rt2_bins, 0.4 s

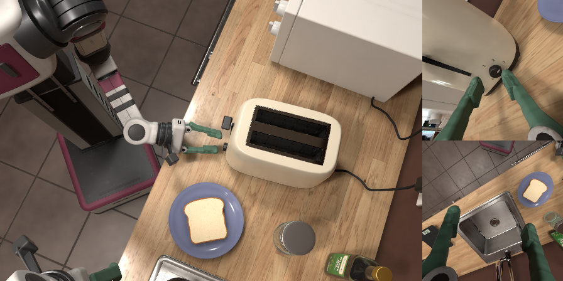R 527 55 1299, 0 0 -100, 0 100 0, 100. L 305 391 956, 45 86 -23, 54 -47 -70, 31. Camera 545 277 1982, -23 10 -97, 39 92 0

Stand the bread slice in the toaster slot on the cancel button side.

0 128 128 128 128 128 128 0 97 102 156 113 110 45 175
